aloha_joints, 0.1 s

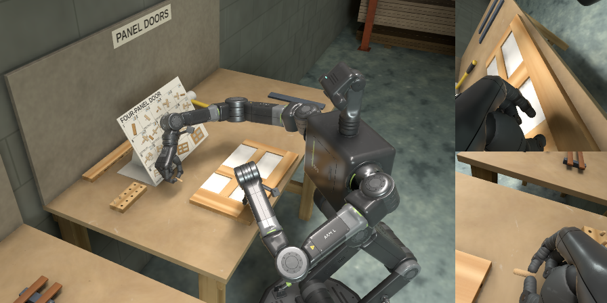R joints 72 55 -62 79 106 -71 -14, 528 -271 64, -27 27 -92, 78 62 -5, 0, tips 17 35 106, 19 54 108, 7 45 65, -10 42 58, -22 42 52. L joints 65 12 -61 110 87 -83 -51, 311 -95 67, 19 -19 -96, 71 71 0, 14, tips 15 -26 124, 15 -68 125, 6 -43 74, -10 -40 66, -22 -39 60. Torso joints 270. Base. Camera 774 1025 1100, -27 -78 -57, -95 32 1
[1.131, 0.212, -1.068, 1.921, 1.522, -1.448, -0.895, 0.15, 0.015, -0.026, 0.124, 0.015, -0.068, 0.125, 0.006, -0.043, 0.074, -0.010, -0.040, 0.066, -0.022, -0.039, 0.060, 1.263, 0.967, -1.076, 1.385, 1.852, -1.237, -0.237, 0.00, 0.017, 0.035, 0.106, 0.019, 0.054, 0.108, 0.007, 0.045, 0.065, -0.010, 0.042, 0.058, -0.022, 0.042, 0.052, 0.270, 0.000, 0.000, 0.000]

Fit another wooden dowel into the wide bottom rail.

[1.130, 0.212, -1.068, 1.921, 1.522, -1.448, -0.895, 0.15, 0.014, -0.026, 0.124, 0.015, -0.068, 0.125, 0.006, -0.043, 0.074, -0.010, -0.040, 0.066, -0.021, -0.039, 0.060, 1.179, 0.986, -1.058, 1.365, 1.998, -1.231, -0.323, 0.00, 0.019, 0.039, 0.105, 0.020, 0.050, 0.106, 0.007, 0.045, 0.065, -0.010, 0.043, 0.057, -0.021, 0.041, 0.053, 0.270, 0.000, 0.000, 0.000]
